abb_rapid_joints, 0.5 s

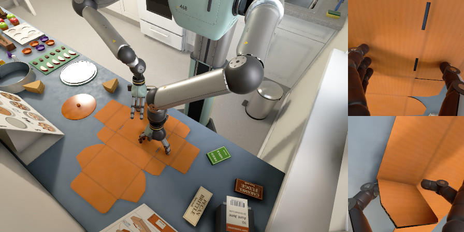R joints 72 38 -112 117 -52 -38 126, 405 -111 875, 23 14 -96, 81 52 27, 49, tips 0 -36 130, 23 101 131, 0 31 131, -23 101 130. L joints 86 18 -121 88 -55 -9 74, 533 96 880, 11 -1 -99, -7 100 -2, 119, tips 0 69 145, 23 -68 147, 0 -67 147, -23 -67 147. Torso joints 870. Base. Camera 817 382 1672, -48 -32 -81, -59 81 3
T_ROB_R: MoveAbsJ [72.0,37.6,-112.1,117.0,-52.1,-37.6,126.4], vmax, fine, tool0;
T_ROB_R: g_MoveTo 48.6;
T_ROB_R: Set_thumb [0.0,-35.6,129.6];
T_ROB_R: Set_index [23.0,101.1,130.6];
T_ROB_R: Set_middle [0.0,30.7,130.6];
T_ROB_R: Set_ring [-23.0,101.5,130.2];
T_ROB_L: MoveAbsJ [85.6,18.1,-121.1,87.7,-54.6,-8.6,73.7], vmax, fine, tool0;
T_ROB_L: g_MoveTo 118.7;
T_ROB_L: Set_thumb [0.0,69.0,145.1];
T_ROB_L: Set_index [23.0,-67.9,147.1];
T_ROB_L: Set_middle [0.0,-67.4,146.8];
T_ROB_L: Set_ring [-23.0,-67.4,146.8];
Set_torso [869.6];
Set_base [0.0,0.0,0.0];

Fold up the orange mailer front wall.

T_ROB_R: MoveAbsJ [71.3,38.7,-113.8,122.6,-37.0,-45.9,112.7], vmax, fine, tool0;
T_ROB_R: g_MoveTo 42.3;
T_ROB_R: Set_thumb [0.0,-27.9,127.8];
T_ROB_R: Set_index [23.0,103.1,129.3];
T_ROB_R: Set_middle [0.0,30.9,130.7];
T_ROB_R: Set_ring [-23.0,103.1,129.3];
T_ROB_L: MoveAbsJ [84.3,15.9,-122.1,85.9,-55.2,-10.2,75.0], vmax, fine, tool0;
T_ROB_L: g_MoveTo 112.6;
T_ROB_L: Set_thumb [0.0,63.0,146.9];
T_ROB_L: Set_index [23.0,-60.7,149.4];
T_ROB_L: Set_middle [0.0,-67.7,146.7];
T_ROB_L: Set_ring [-23.0,-67.7,146.7];
Set_torso [868.1];
Set_base [0.0,-0.1,0.0];
